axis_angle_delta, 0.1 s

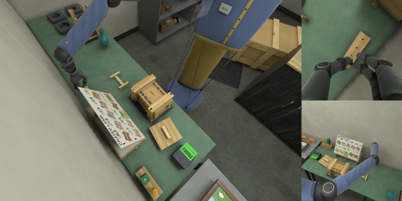R 841 -769 101, -1 0 -100, 98 18 -1, 9, tips 0 -14 176, 15 23 178, -15 13 176. Base. Camera 1121 -84 1059, -40 -15 -90, -47 88 6

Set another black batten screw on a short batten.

position: -0.5 1.3 3.9; rotation: -0.08 0.04 1.00 5.5; gripper: 0.7; thumb: 0.0 0.1 0.0; index: 0.0 0.0 0.0; middle: 0.0 -0.2 -0.1
base: 0.0 0.0 0.0
